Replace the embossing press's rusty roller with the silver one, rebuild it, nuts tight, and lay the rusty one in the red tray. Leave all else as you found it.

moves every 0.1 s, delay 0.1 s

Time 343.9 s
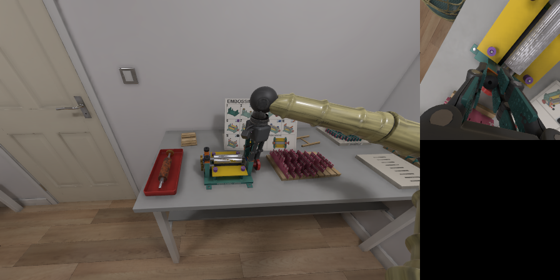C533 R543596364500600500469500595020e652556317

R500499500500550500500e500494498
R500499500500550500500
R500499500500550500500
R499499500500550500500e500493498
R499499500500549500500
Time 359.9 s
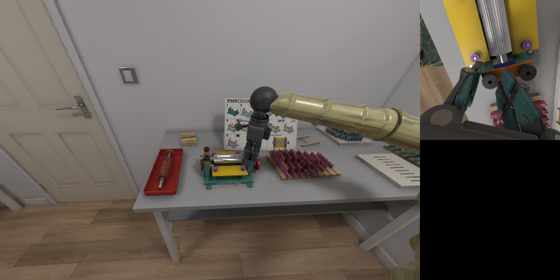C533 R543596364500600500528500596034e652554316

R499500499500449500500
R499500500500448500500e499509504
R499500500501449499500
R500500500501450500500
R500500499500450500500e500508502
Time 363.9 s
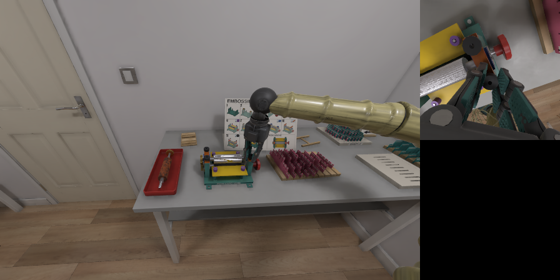C533 R542597364500600500567500426021e651544313

R499498500500555500500
R499498500500542500500
R499498500500520500500
hold
hold
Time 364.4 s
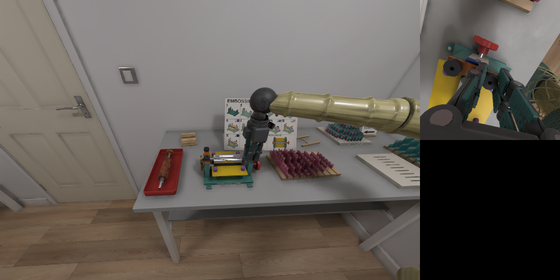C533 R542596364500600500516500401021e651541312

R499498500500516500500e500499500
R499498500500529500500
R499498500500521500500
hold
hold
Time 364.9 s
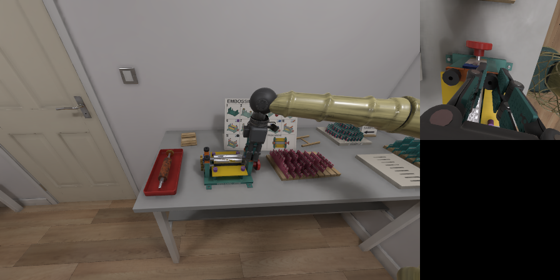C533 R543597364500600500489500401020e651540312

R499498500500501500514
hold
hold
hold
hold
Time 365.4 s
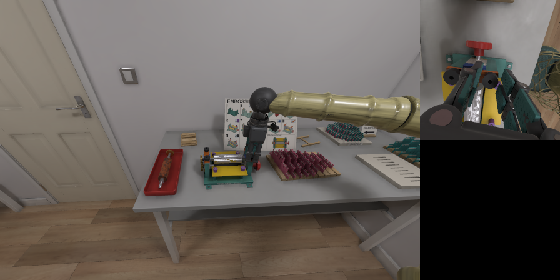C533 R542596364500600500488500401034e651540312

hold
R500490500
R500478499500498500540
R502467498500485500540e500493496
R506462496500470499540e502496495
R515462492500461499540e508500489
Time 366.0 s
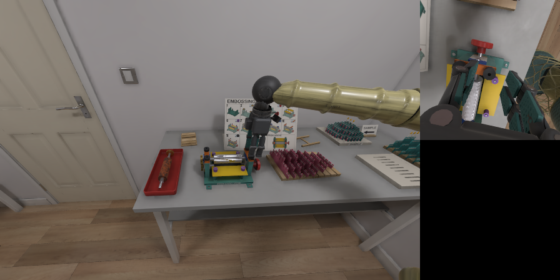C533 R544583364500600500512500401075e651537310

R523465488500457500537e514504483
R529472485500458500500e519509479
R529482484500463500500e519512479
R524490487500471499500e515511483
R517493491500480499500
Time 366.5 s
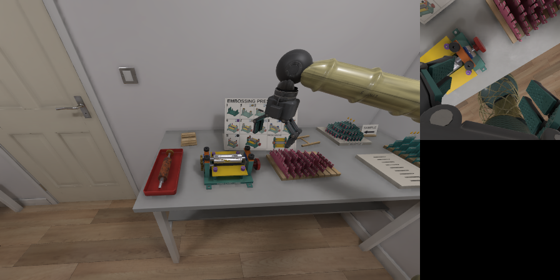C533 R557570357500600500571501430112e658540301

R508496495499490500500
hold
hold
R499501501500500499500
hold
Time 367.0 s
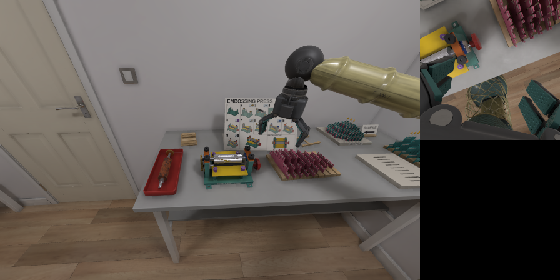C533 R560569355500600500580500440112e661543298

hold
hold
hold
hold
hold
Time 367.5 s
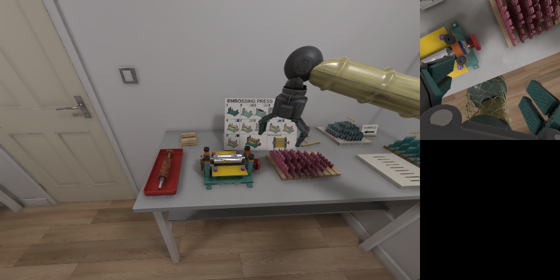C533 R560569355500600500580500440112e661542298

hold
hold
hold
hold
hold
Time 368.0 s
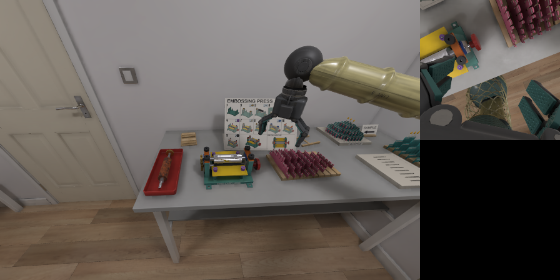C533 R560569355500600500580500440112e661542298

done
